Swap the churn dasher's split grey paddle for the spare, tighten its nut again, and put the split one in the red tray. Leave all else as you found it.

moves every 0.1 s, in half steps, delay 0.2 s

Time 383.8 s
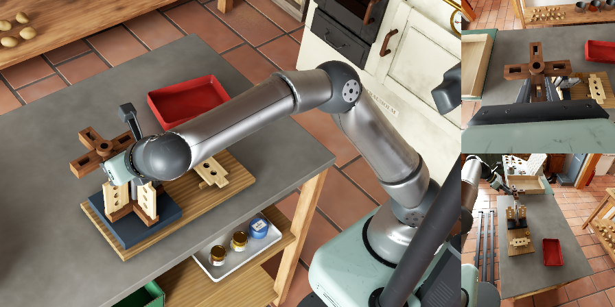C548 R460730441453572551573499568028e563693462

R443562451500492503500
R457580465500492503500e463546484
R471590475500492500500e472538501
R476594481500492500500e477534504
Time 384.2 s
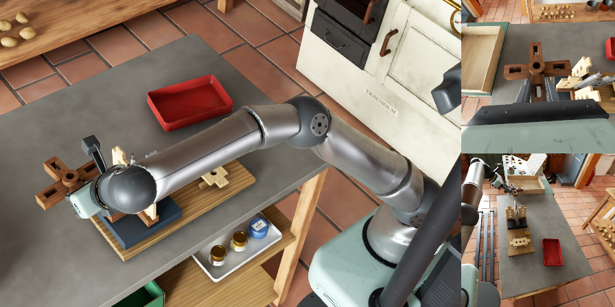C548 R449740431450571549570500572028e554703454

R480594483498492501500
R481596484500494500500
R481596484500494500500
R482596481500494500500
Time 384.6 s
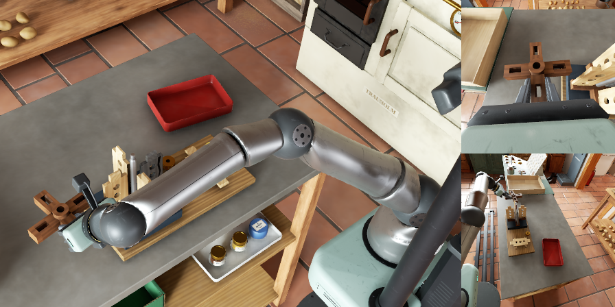C548 R443764427447571546565500576028e547713453

R483590486500496500500e476548494
R487576488
R492558494498498501500
R497538497
